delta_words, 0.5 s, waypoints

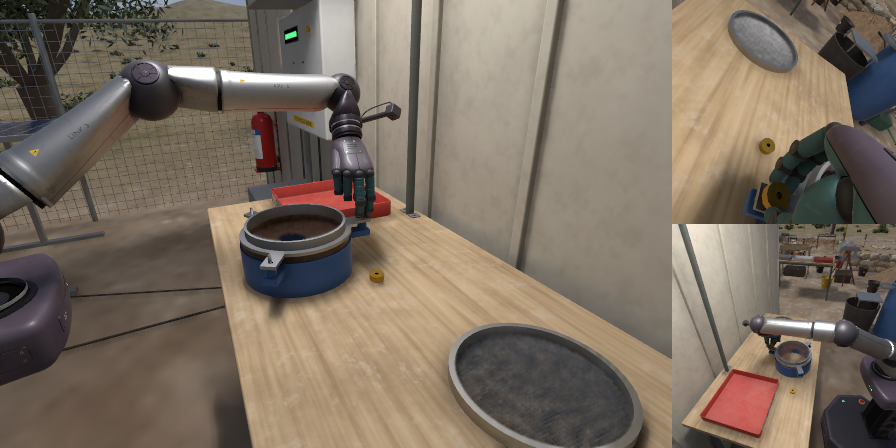R 38 259 694, 0 100 0, 14 0 -99, 18, tips 14 28 124, 24 62 126, 5 61 125, -10 40 62, -21 40 56. Base. Camera 1162, -2 39 92, 100 4 0

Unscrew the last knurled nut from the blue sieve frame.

R left 1 down 1 ccw 70 close 16t503520494i498490497m500492496r500501496l500500497 B500500500
